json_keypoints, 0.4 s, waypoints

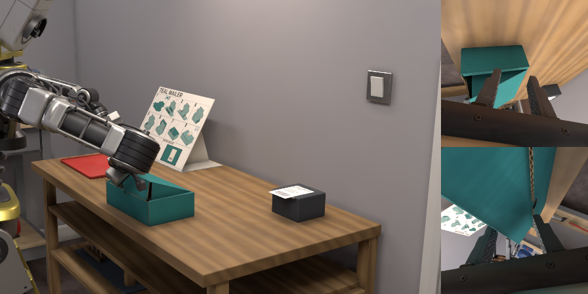R 363 10 916, 31 77 -56, -79 -13 -61, 55. L 405 222 944, 36 -47 -80, 93 13 34, 40. Base. Camera -173 -1682 1423, 43 87 -23, 90 -44 1
{"right": {"points": [326.1, -82.5, 982.9, 392.3, 14.4, 938.1, 333.8, 4.9, 892.9]}, "left": {"points": [361.2, 279.2, 1039.8, 432.8, 226.3, 953.9, 376.8, 218.2, 933.3]}, "base": [0.0, 0.0, 0.000]}

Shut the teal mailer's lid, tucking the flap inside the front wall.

{"right": {"points": [333.0, -80.5, 978.4, 383.9, 13.6, 912.6, 315.7, 2.4, 885.6]}, "left": {"points": [371.8, 293.0, 1050.1, 428.3, 245.1, 951.0, 369.9, 235.9, 940.4]}, "base": [0.1, 0.0, 0.000]}
